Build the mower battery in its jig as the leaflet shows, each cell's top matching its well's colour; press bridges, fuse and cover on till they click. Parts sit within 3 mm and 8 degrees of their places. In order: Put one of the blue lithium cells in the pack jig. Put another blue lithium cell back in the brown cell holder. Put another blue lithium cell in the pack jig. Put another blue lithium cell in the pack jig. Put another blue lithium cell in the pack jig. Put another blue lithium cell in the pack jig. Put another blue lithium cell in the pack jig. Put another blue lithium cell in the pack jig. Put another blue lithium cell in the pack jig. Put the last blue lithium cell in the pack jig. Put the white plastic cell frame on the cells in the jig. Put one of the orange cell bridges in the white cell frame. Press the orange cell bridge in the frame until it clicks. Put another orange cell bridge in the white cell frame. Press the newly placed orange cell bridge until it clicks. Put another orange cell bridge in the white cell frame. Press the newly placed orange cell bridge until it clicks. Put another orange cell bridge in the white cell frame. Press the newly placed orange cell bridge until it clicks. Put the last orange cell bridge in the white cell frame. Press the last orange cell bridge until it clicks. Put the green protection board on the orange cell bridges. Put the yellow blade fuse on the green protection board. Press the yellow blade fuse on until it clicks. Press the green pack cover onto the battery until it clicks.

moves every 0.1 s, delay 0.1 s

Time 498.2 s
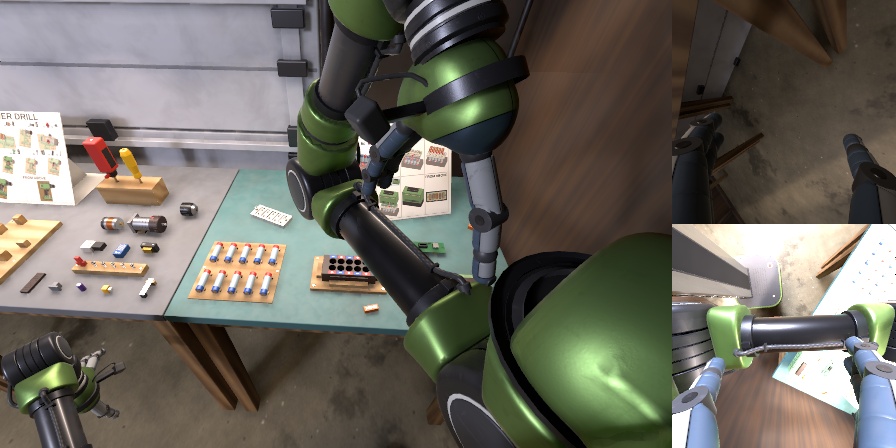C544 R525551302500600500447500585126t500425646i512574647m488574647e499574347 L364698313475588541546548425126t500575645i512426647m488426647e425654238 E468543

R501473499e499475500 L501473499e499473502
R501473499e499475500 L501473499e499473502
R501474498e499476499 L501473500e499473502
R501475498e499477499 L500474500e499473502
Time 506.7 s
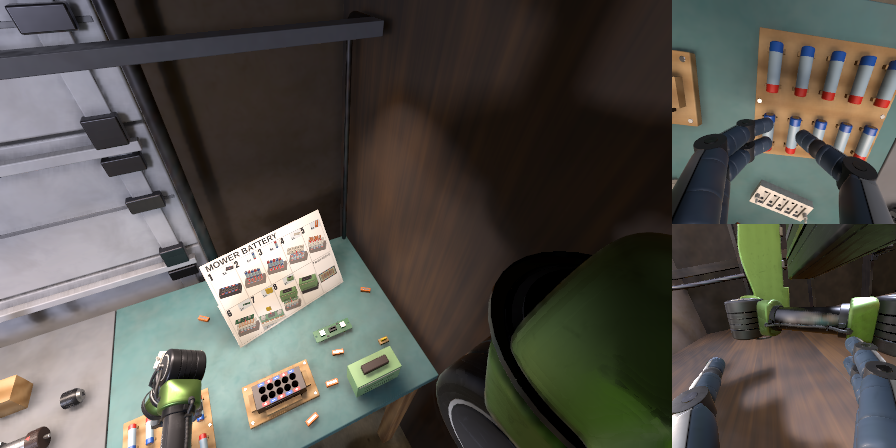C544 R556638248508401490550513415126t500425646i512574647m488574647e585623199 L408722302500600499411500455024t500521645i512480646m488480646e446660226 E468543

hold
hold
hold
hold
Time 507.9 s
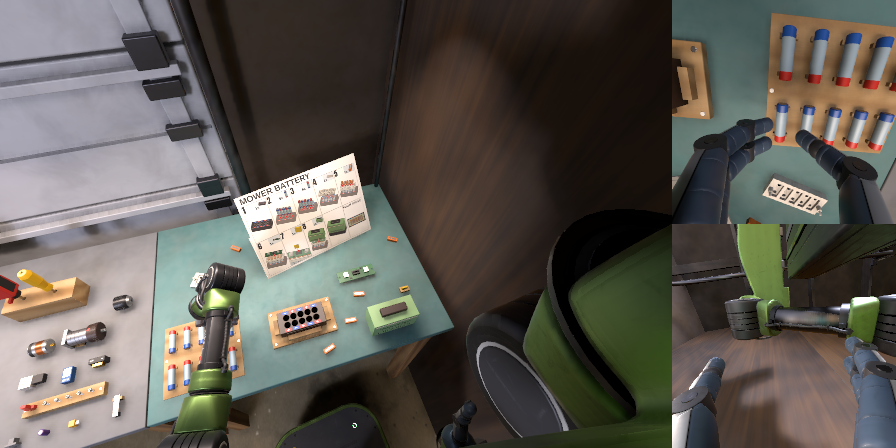C557 R560633240506401488530513405126t500425646i512574647m488574647e577618186 L427716325500600500403500476024t500521645i512480646m488480646e447654244 E481556

hold
hold
hold
hold
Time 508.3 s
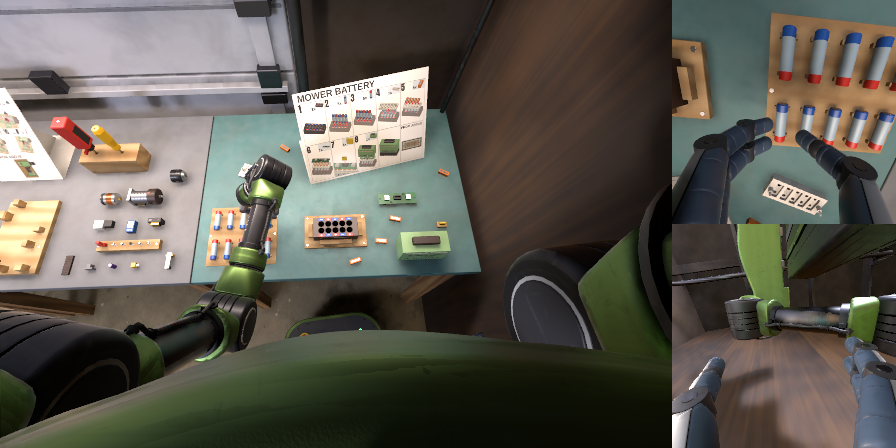C569 R561629231503401487510513401126t500425646i512574647m488574647e566614175 L448712342500600500400500496024t500521645i512480646m488480646e451650258 E493568

hold
hold
L500506498
L501511497
L502516496
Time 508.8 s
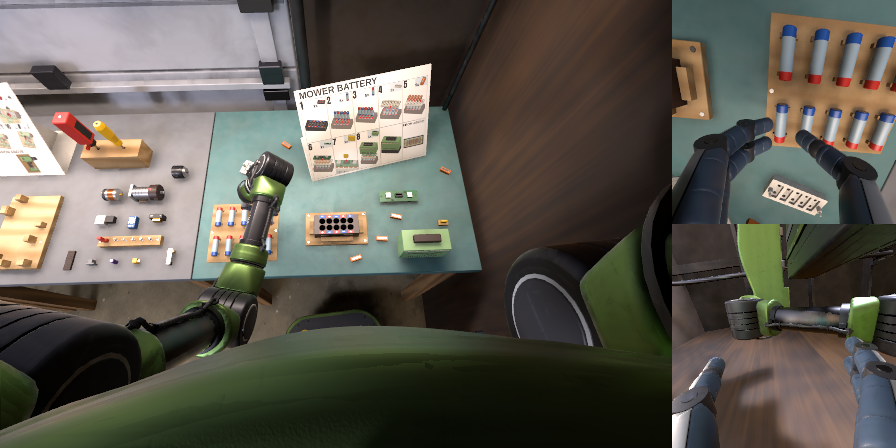C569 R561629231503401487510513401126t500425646i512574647m488574647e566614175 L449713342500600500400500497024t500521645i512480646m488480646e451650259 E493568

L502517496
L502517495
L502517495
L501518497
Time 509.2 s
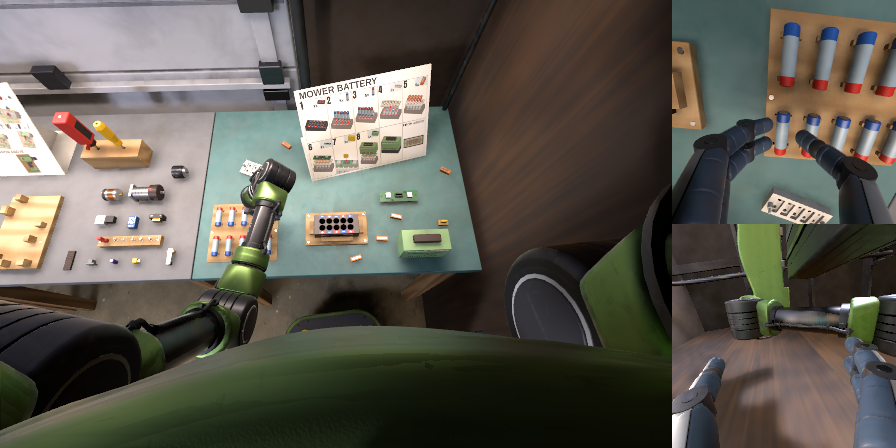C569 R561629231503401487510513401126t500425646i512574647m488574647e566614175 L449719341500600500400500497024t500521645i512480646m488480646e451650258 E493568

L500520498
L500519500
L500516499
L500510500
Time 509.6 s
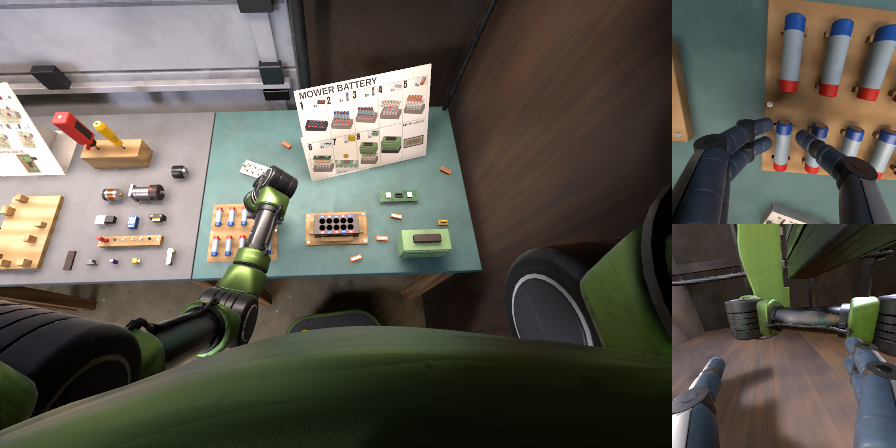C569 R561629231503401487510513401126t500425646i512574647m488574647e566614175 L450725340500600500400500497024t500521645i512480646m488480646e451650259 E493568

hold
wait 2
Lt500496500i500503500m500503500
Li500504500m500504500
Lt500496500i500504500m500504500
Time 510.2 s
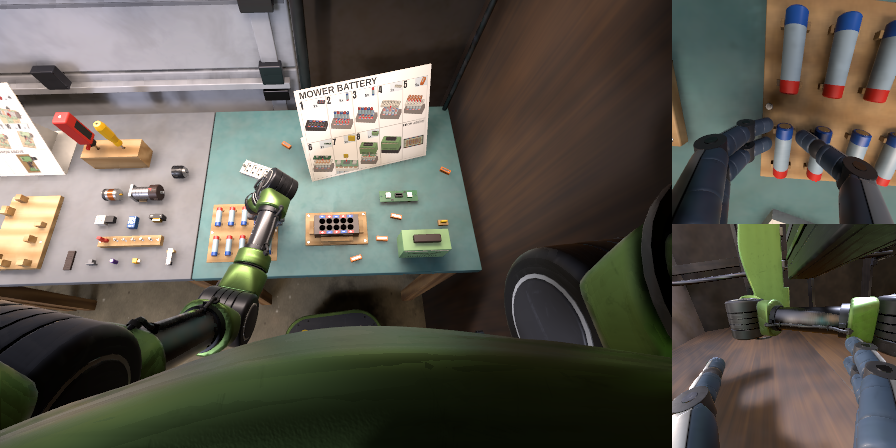C569 R561629231503401487510513401126t500425646i512574647m488574647e566614175 L450727340500600500400500497023t500521645i512480646m488480646e451650259 E493568

L500500501t500501500i500504500m500504500
Li500501500m500504500
Li500499500m500504500
L500500500t500498500i500501500m500500499
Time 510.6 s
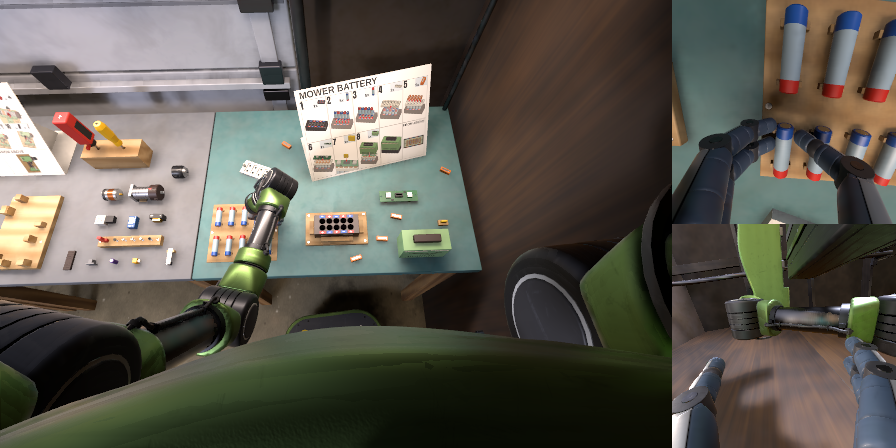C569 R561629231503401487510513401126t500425646i512574647m488574647e566614175 L450727341500600500400500497019t500520646i512483647m488485647e452650259 E493568

Lt500492497i500506498m500504498
Lt500486495i500511497m500508497
L499499500
L500497500t500492498i500506498m500507498
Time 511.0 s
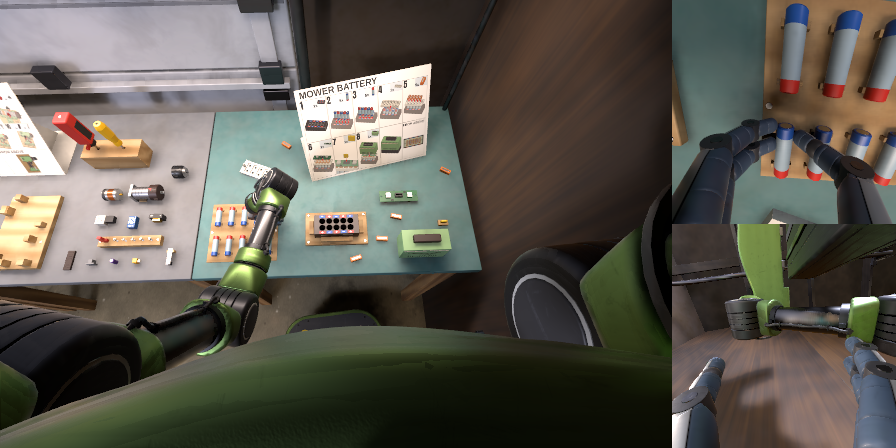C569 R561629231503401487510513401126t500425646i512574647m488574647e566614175 L450727341500600500400500497014t500517644i512486646m488486646e452650259 E493568

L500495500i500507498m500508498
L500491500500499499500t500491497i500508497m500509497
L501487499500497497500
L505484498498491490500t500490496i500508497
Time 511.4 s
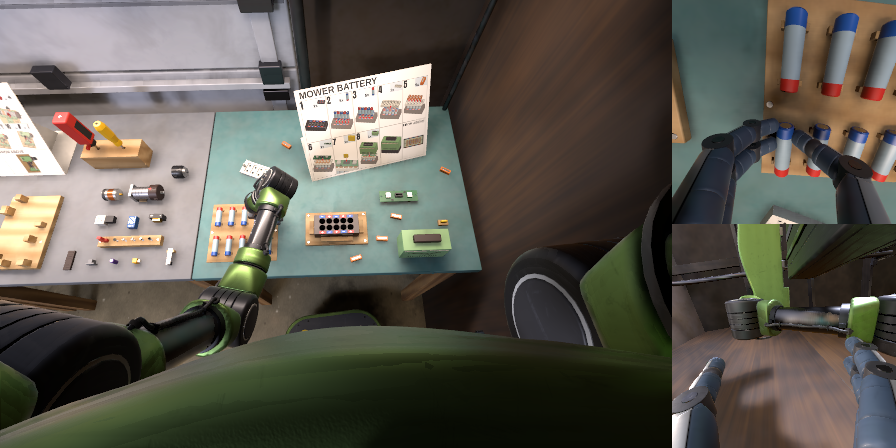C569 R561629231503401487510513401126t500425646i512574647m488574647e566614175 L450726341500600500400500497013t500516645i512486646m488486646e451650259 E493568

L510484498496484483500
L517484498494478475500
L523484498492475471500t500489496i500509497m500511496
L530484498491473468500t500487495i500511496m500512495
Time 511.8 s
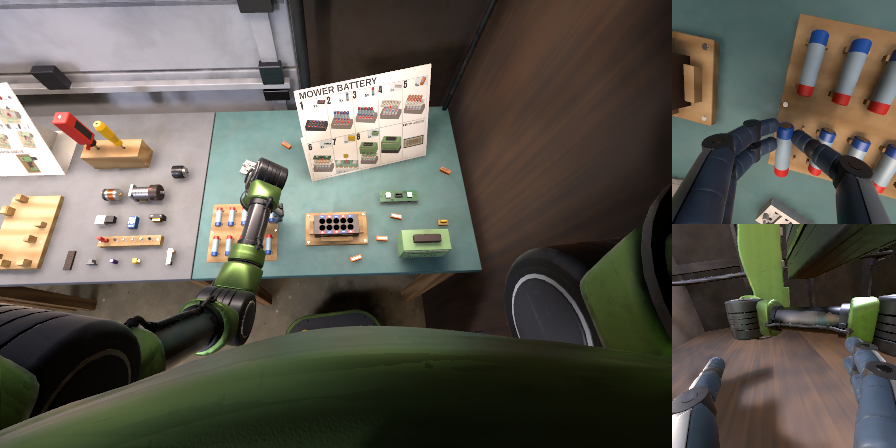C569 R561629231503401487510513401126t500425646i512574647m488574647e566614175 L453721340517599498403516481012t500516644i512486646m488486646e450650260 E493568

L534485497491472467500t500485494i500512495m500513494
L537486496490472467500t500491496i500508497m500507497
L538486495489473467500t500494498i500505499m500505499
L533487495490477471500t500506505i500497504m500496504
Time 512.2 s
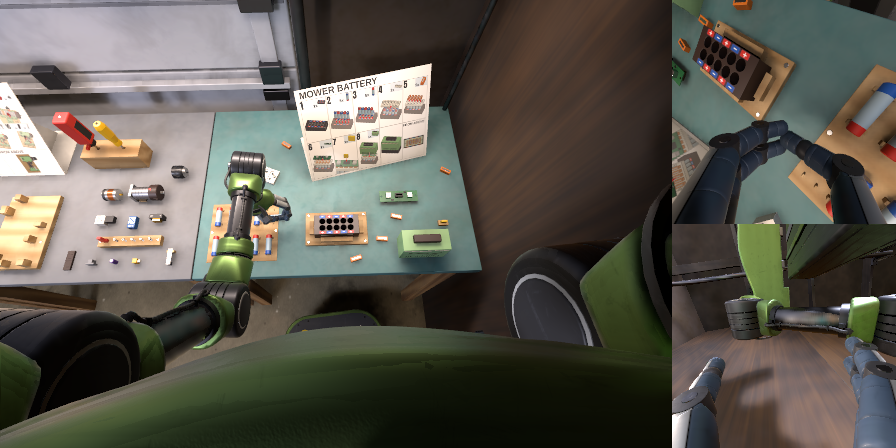C569 R561629231503401487510513401126t500425646i512574647m488574647e566614175 L465715339552585500426545450000t500505640i512496642m488496642e448649262 E493568

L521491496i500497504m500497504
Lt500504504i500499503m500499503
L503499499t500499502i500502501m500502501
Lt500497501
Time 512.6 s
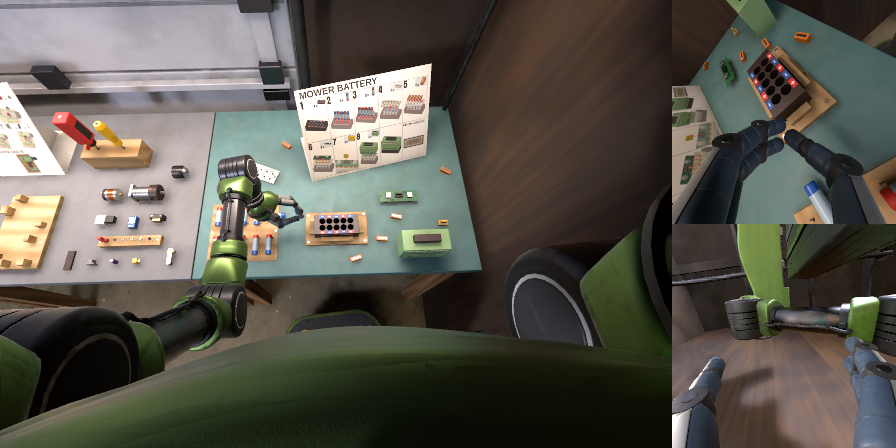C569 R561629231503401487510513401126t500425646i512574647m488574647e566614175 L474712338571570506451556433000t500510645i512493646m488493646e446650262 E493568

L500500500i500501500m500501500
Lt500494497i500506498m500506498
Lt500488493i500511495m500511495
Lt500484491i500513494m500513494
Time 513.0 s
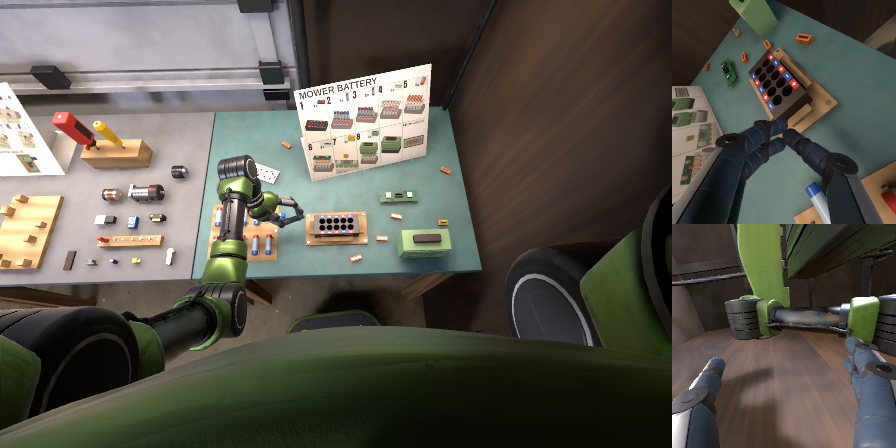C569 R561629231503401487510513401126t500425646i512574647m488574647e566614175 L474712338572570506451556433000t500507645i512496647m488496646e446650262 E493568

L497501501500495503500t500491494i500507496m500507496
L494502502499490506500t500504500i500494500m500494500
L489504504498481511500t500516502i500483501m500483501
L486505506497474515500t500517502i500482501m500481501
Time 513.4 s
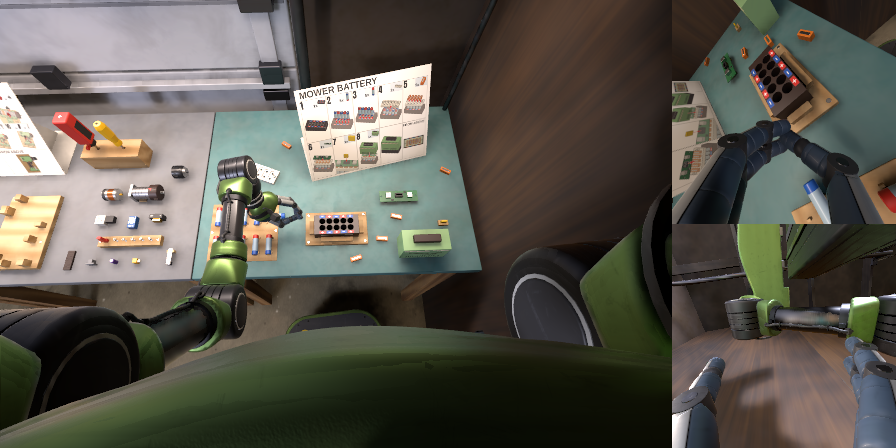C569 R561629231503401487510513401126t500425646i512574647m488574647e566614175 L473712339568573510454553429000t500506643i512496645m488496645e447650260 E493568

L482506507497468519500m500486501
L480506508497465521500m500493501
L479507509497463522500
L479508508496462522500
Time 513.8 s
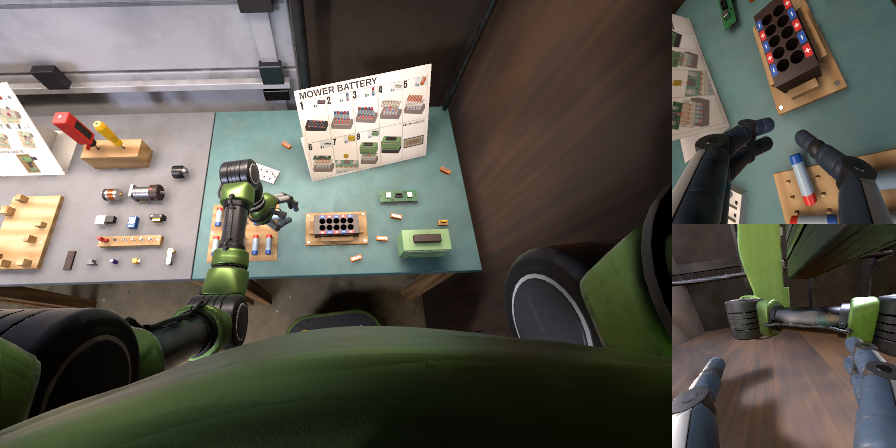C569 R561629231503401487510513401126t500425646i512574647m488574647e566614175 L467714341548584526469543415023t500521645i512481646m488480646e447651256 E493568

L482510507494464521500
L485512505491468520500
L490513503489476516500
L493512501489484512500
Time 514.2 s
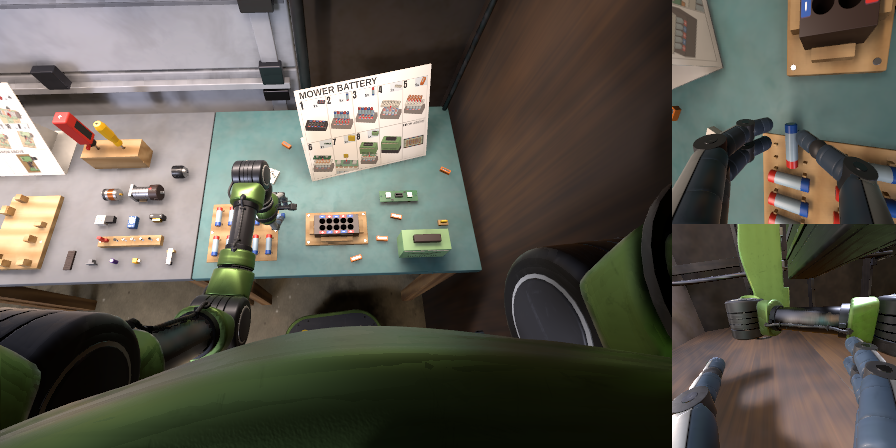C569 R561629231503401487510513401126t500425646i512574647m488574647e566614175 L460718344512594533498533406025t500522645i512480646m488480647e449651257 E493568

L496509501492491506500
hold
hold
hold
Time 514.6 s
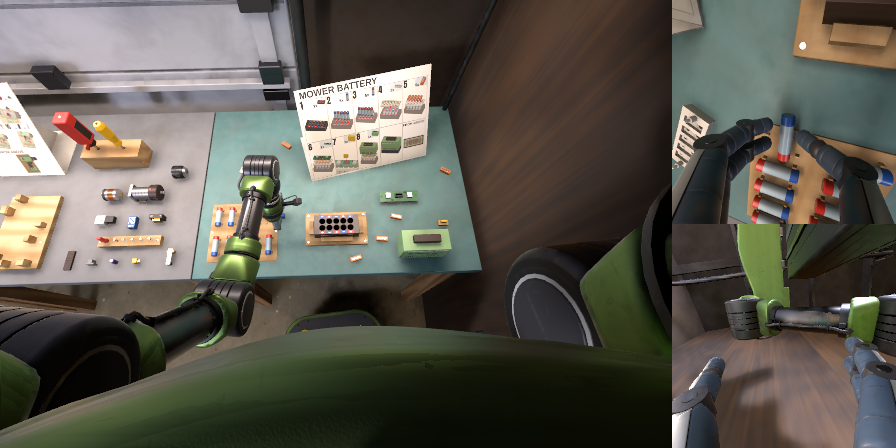C569 R561629231503401488510513401126t500425646i512574647m488574647e566614175 L458722344498597523509523403025t500522645i512480646m488480647e450649263 E493568

L500499499
hold
hold
hold
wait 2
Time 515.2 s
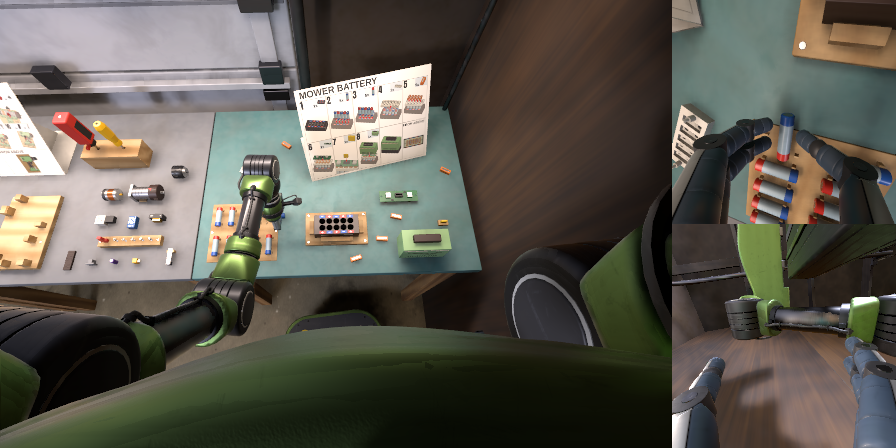C569 R561629231503401487510513401126t500425646i512574647m488574647e566614175 L458721344498597523509523403025t500522645i512480646m488480647e450649264 E493568

L500501500
hold
hold
hold
L501506500500501501500
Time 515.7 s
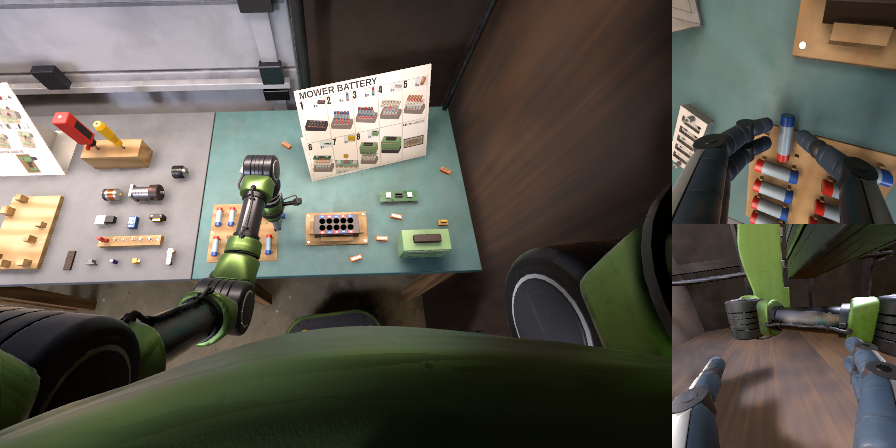C569 R561629231503401487510513401126t500425646i512574647m488574647e566614175 L458722344498597523509523403025t500522645i512480646m488480647e450649264 E493568

L502513500
L502516500
L501514500
L500509500
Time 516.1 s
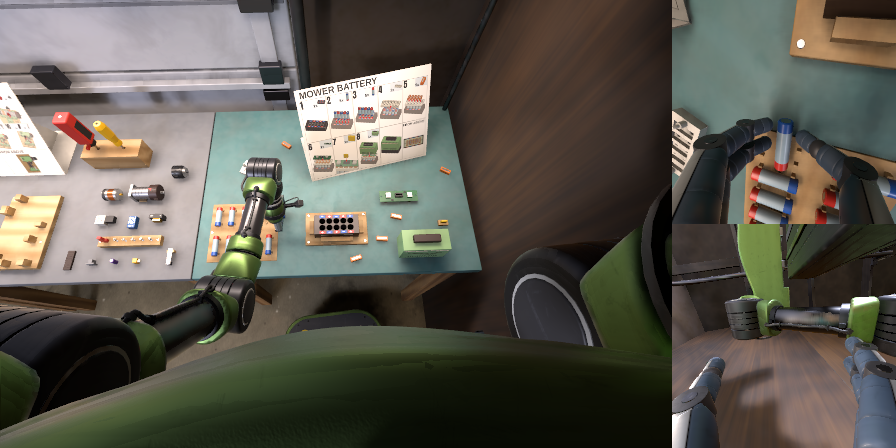C569 R561629231503401487510513401126t500425646i512574647m488574647e566614175 L459726344497597523508523403025t500522645i512480646m488480647e450649265 E493568

hold
L500501499
hold
Lt500500501
hold
Lt500496501i500504500m500505500
L499501500t500495500
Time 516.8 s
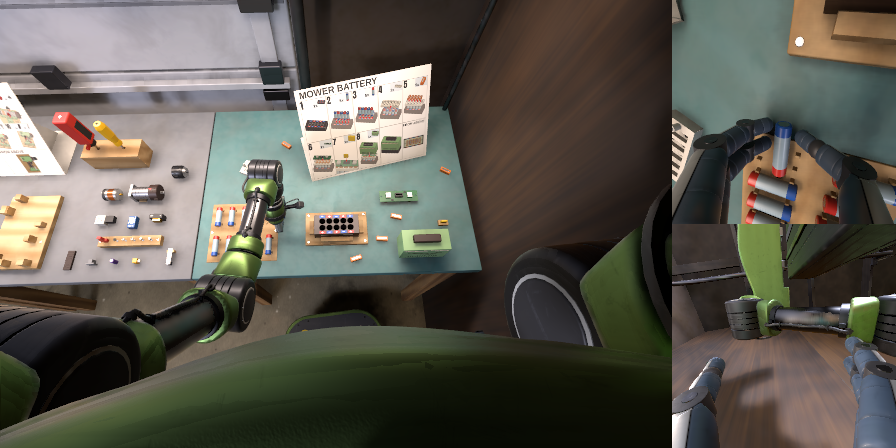C569 R561629231503401487510513401126t500425646i512574647m488574647e566614175 L459727344497597523508523403024t500521645i512480646m488480647e450649265 E493568

Lt500495500i500504500m500505500
Lt500495500i500504500m500506500
Lt500499500i500504500m500501500
Lt500499499i500501500m500502499
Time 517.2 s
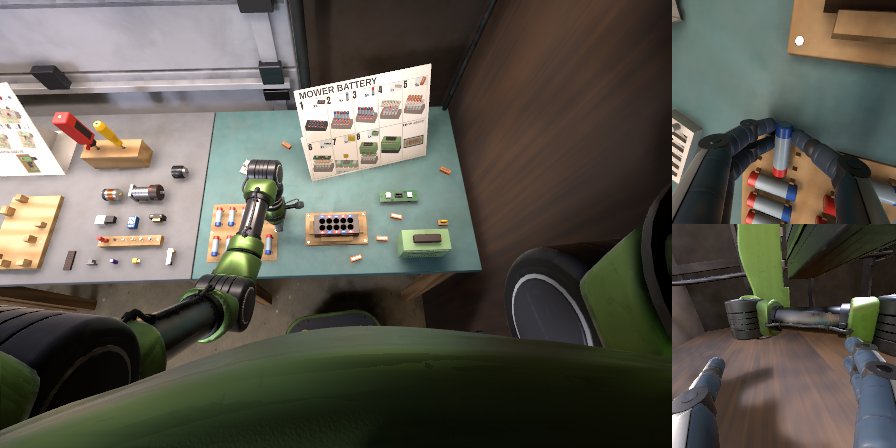C569 R561629231503401487510513401126t500425646i512574647m488574647e566614175 L458727345497597523508523403016t500516646i512483646m488484647e450649265 E493568

Lt500492497i500504498m500506497
Lt500486494i500509496m500511495
Lt500482492i500512495m500514495
L500499500
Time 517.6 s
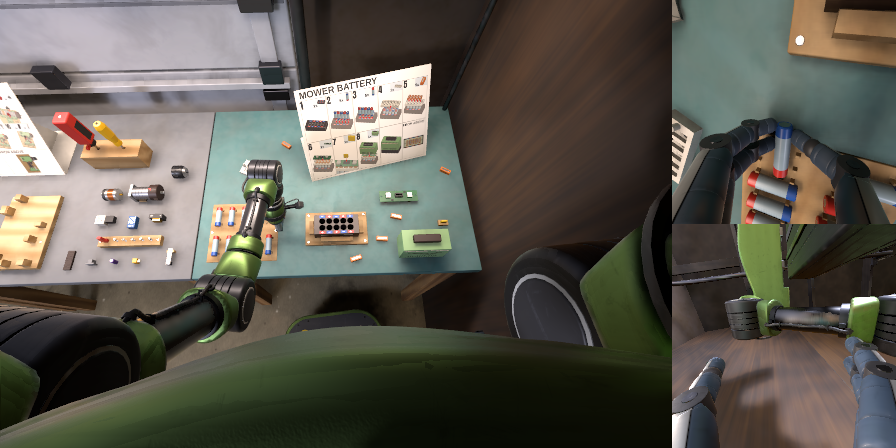C569 R561629231503401487510513401126t500425646i512574647m488574647e566614175 L458727344497597523508523403013t500515645i512484646m488485646e450649265 E493568

L500497500t500484493
L500495500
L500492499
L501488499501500499500
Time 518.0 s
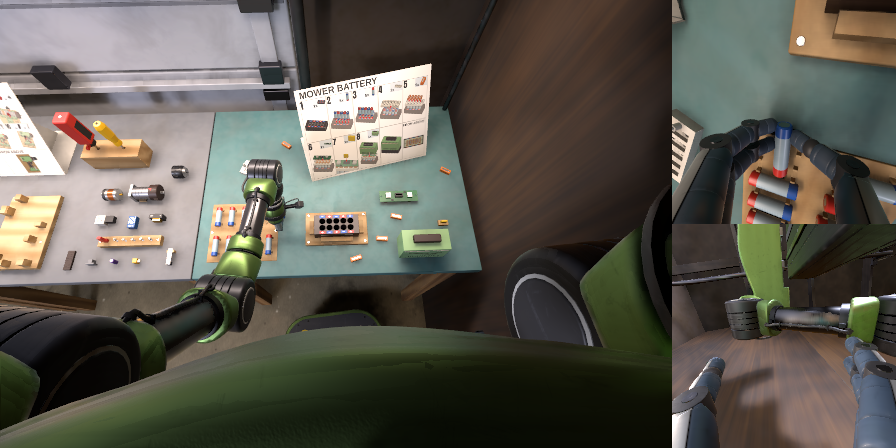C569 R561629231503401487510513401126t500425646i512574647m488574647e566614175 L458727345497597523508523403012t500514645i512485646m488485647e450649265 E493568

L504484499503499493500
L509482498506498484500
L516479496507498474500
L525476494507498466500
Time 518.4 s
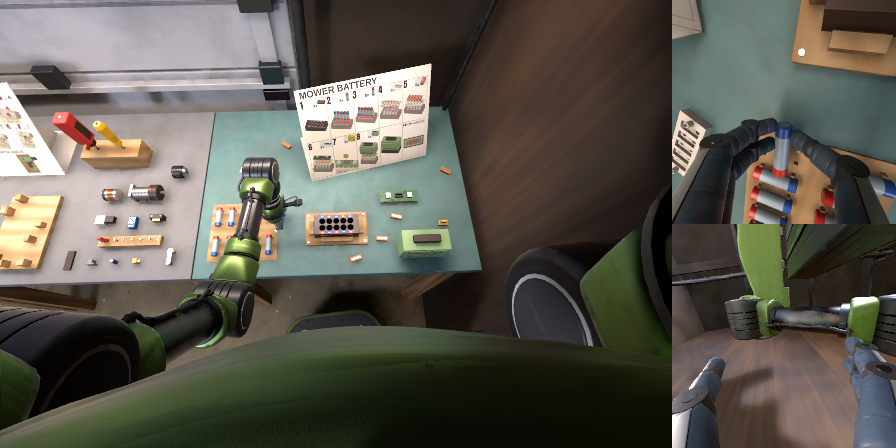C569 R561629231503401487510513401126t500425646i512574647m488574647e566614175 L460722344504596526511525404012t500514645i512485646m488485647e449650262 E493568

L534474492506498461500
L540474491505498459500
L544475490505498458500
L547476489507497458500
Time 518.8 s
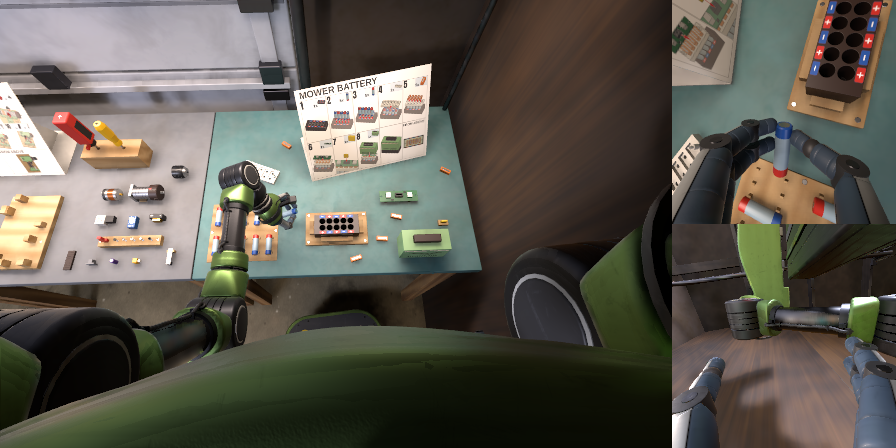C569 R561629231503401487510513401126t500425646i512574647m488574647e566614175 L471714342542585533524525406012t500514645i512485646m488485647e447651255 E493568

L549479488508495459500
L551481487509493459500
L551484487510491459500
L551487487510490460500
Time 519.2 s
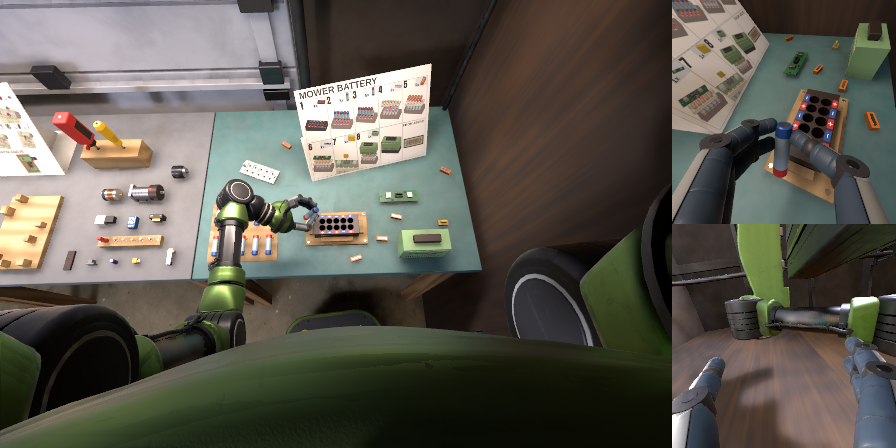C569 R561629231503401487510513401126t500425646i512574647m488574647e566614175 L489706339574553542539518410012t500514645i512485646m488485647e447652248 E493568

L547492489509489462500
L541498492507488467500
L531505498505490475500
L523512504503493485500
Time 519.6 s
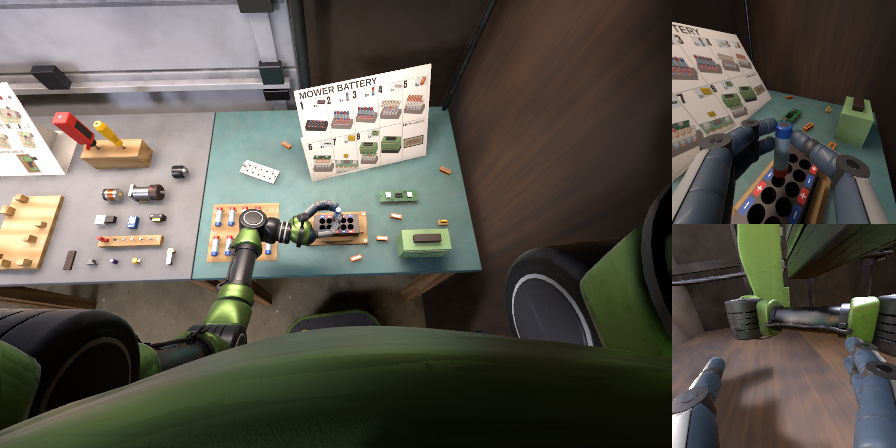C569 R561629231503401487510513401126t500425646i512574647m488574647e566614176 L505701336582512555555506417012t500514645i512485646m488485647e447653243 E493568

L515513506
L508509505
hold
L501501500
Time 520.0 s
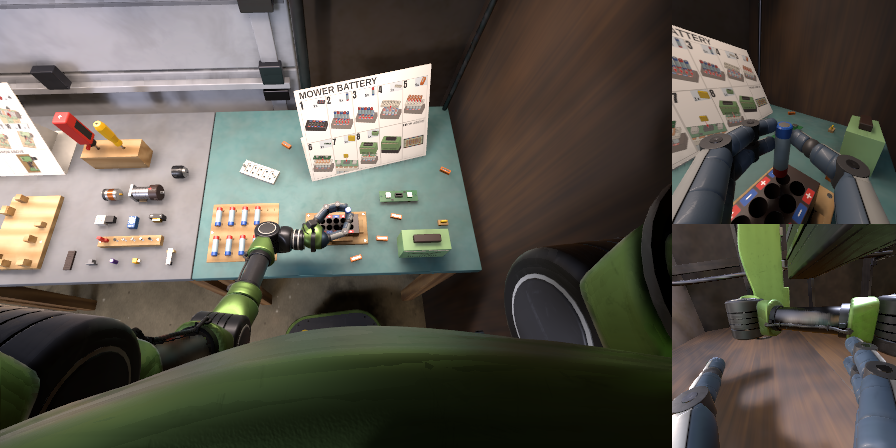C569 R561629231503401487510513401126t500425646i512574647m488574647e566614175 L511704337580500560560500420012t500514645i512485646m488485647e448652249 E493568

hold
hold
hold
Lt500485494i500513495m500514494
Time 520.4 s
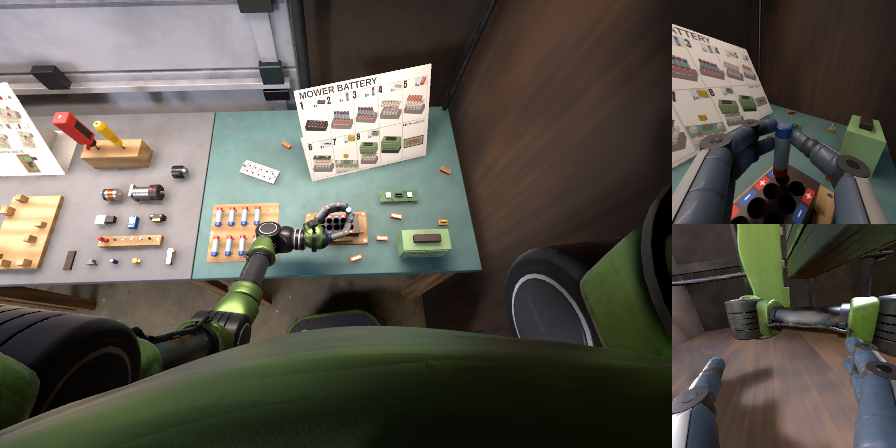C569 R561629231503401487510513401126t500425646i512574647m488574647e566614175 L512704337580500560560500420012t500514645i512485646m488485647e449652249 E493568

hold
hold
L500501500
L502502500500500501500
L503504500
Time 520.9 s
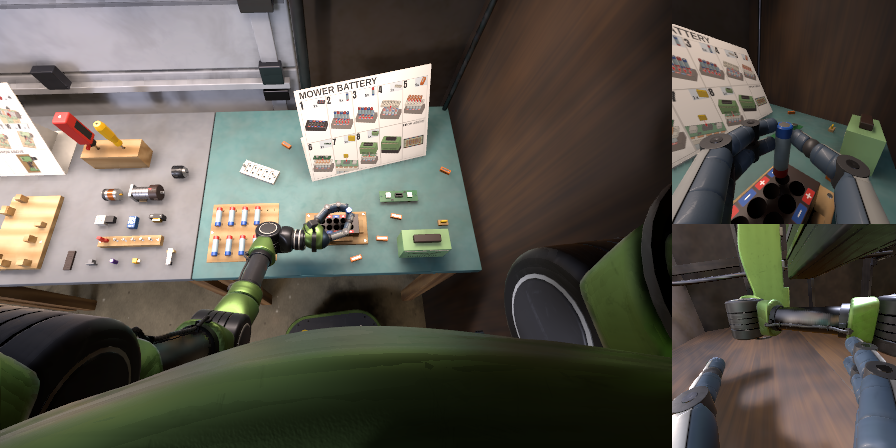C569 R561629231503401487510513401126t500425646i512574647m488574647e566614175 L512704337580500560560500420012t500514645i512485646m488485646e449652249 E493568

L504505500500501501500
L505505500500501501500
L504506500
L503506500
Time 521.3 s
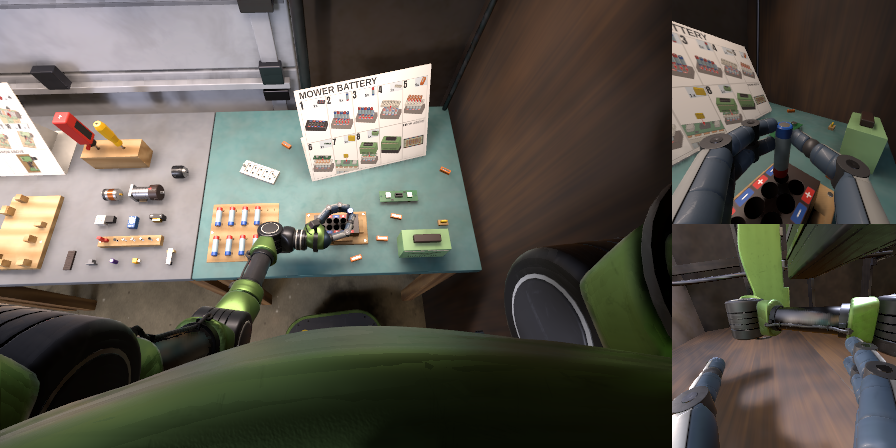C569 R561629231503401487510513401126t500425646i512574647m488574647e566614175 L513706337580501560560501420012t500514645i512485646m488485646e449652251 E493568

L501507500
L500507500
L499507500
L499507500
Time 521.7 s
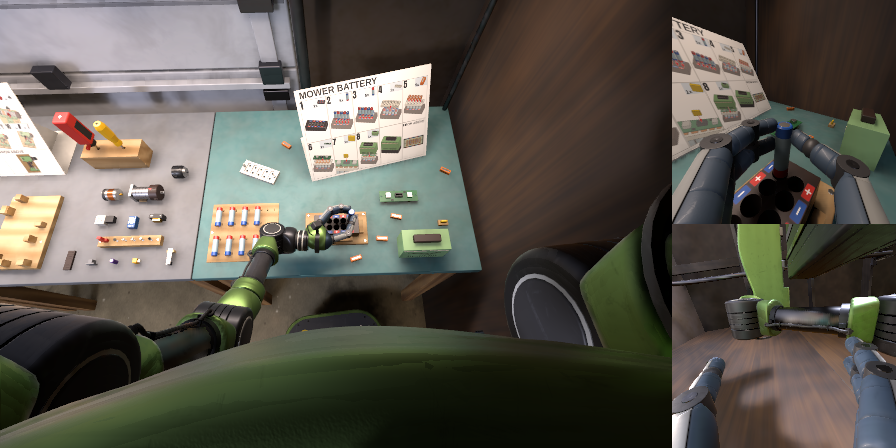C569 R561629231503401487510513401126t500425646i512574647m488574647e566614175 L514708337580501560560501420012t500514645i512485646m488485646e449652253 E493568

L500507500
L500507500
L500507500
L500507500
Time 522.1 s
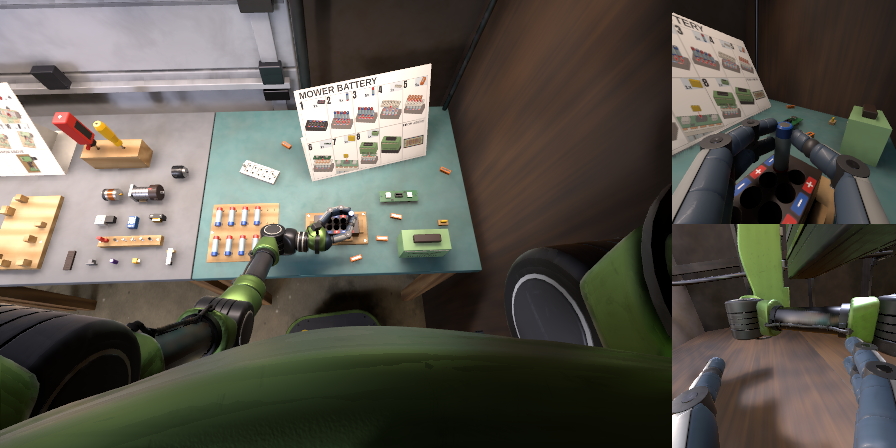C569 R561629231503401487510513401126t500425646i512574647m488574647e566614175 L514711337580501560560501420012t500514645i512485646m488485646e450651255 E493568

L500507500
L500507500
L500506500
hold
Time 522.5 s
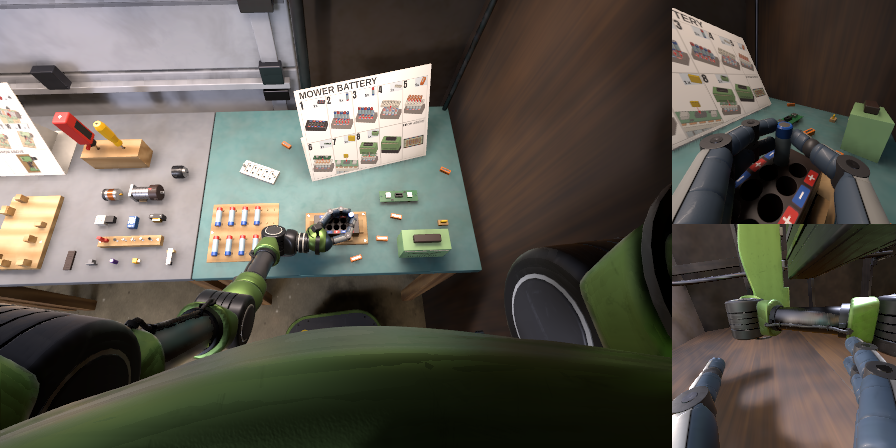C569 R561629231503401487510513401126t500425646i512574647m488574647e566614175 L514713337580501560560501420012t500514645i512485646m488485646e450650259 E493568

hold
hold
L499501500t500487495i500511496m500511496
Lt500495498i500505498m500505498
